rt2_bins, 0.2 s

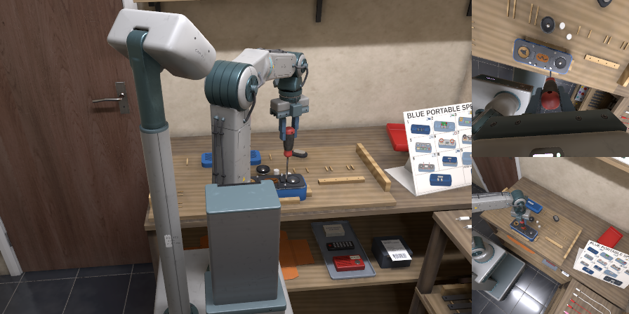R 349 -201 274, -2 0 -100, 34 -94 -1, 31. Base. Camera -734 58 820, 87 -7 -49, -10 -99 -2

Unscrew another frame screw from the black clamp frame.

0 129 128 127 128 128 128 255 128 128 128
